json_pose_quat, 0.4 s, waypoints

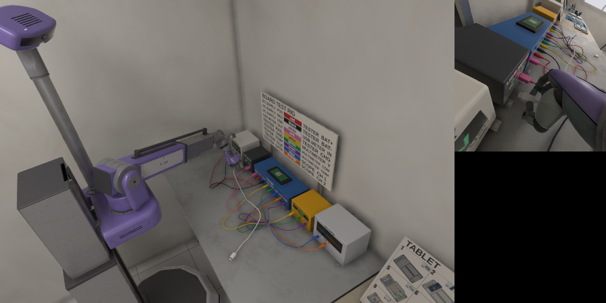R 705 202 30, 30 8 -95, -9 -99 -11, 0, tips 17 35 105, 19 60 105, 7 33 70, -8 29 64, -17 31 57. Base. Camera 27 -977 1098, 38 73 -57, 84 -53 -12
{"arm": {"position": [0.705, 0.202, 0.030], "rotation": [0.048, -0.986, 0.051, -0.152], "gripper": 0.000, "thumb": [0.017, 0.035, 0.105], "index": [0.019, 0.060, 0.105], "middle": [0.007, 0.033, 0.070], "ring": [-0.008, 0.029, 0.064], "little": [-0.017, 0.031, 0.057]}, "base": [0.000, 0.000, 0.000]}

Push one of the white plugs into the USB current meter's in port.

{"arm": {"position": [0.724, 0.203, 0.028], "rotation": [0.039, -0.981, 0.093, -0.163], "thumb": [0.019, 0.055, 0.089], "index": [0.023, 0.041, 0.091], "middle": [0.007, 0.032, 0.071], "little": [-0.016, 0.031, 0.057]}}
